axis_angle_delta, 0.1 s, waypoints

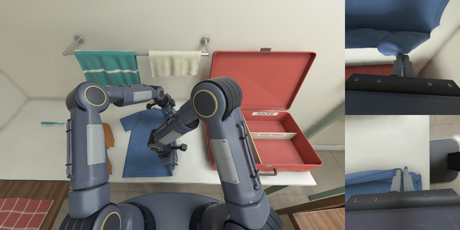R 337 -10 70, 1 -32 -95, -100 0 -1, 4. L 623 -7 121, 24 -41 -88, 97 10 21, 4. Base. Head 0 50. Camera 51 1 776, 64 0 -77, 0 -100 0

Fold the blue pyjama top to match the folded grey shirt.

right position: 0.0 0.5 0.1; rotation: -1.00 0.00 0.04 0.6; gripper: 0.6
left position: 0.1 0.9 0.1; rotation: -0.96 -0.24 0.14 0.2; gripper: 0.0
base: 0.0 0.0 0.0
head: -0.1 -0.1
